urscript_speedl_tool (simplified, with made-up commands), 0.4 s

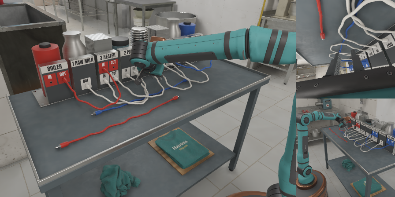R 47 438 943, 30 71 64, -90 -1 43, 28. Camera 568, 1 51 86, 100 -2 0

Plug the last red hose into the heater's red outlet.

speedl(in_tool([0.019, -0.123, 0.091, 0.51, 0.00, 0.51]), a=5)
rq_move(189)
